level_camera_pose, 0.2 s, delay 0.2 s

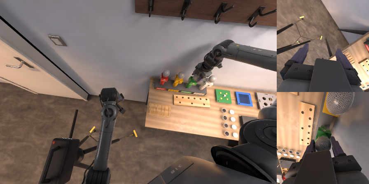R 421 748 405, 0 100 0, -31 0 95, 54. L -150 725 206, -6 99 10, 85 0 53, 94. Base. Camera 965, 0 93 36, 100 0 0
R605687351500600500469500595054 L463681302494599510585500553094 B500500500

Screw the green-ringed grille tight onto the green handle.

R605687351500600500448500585044
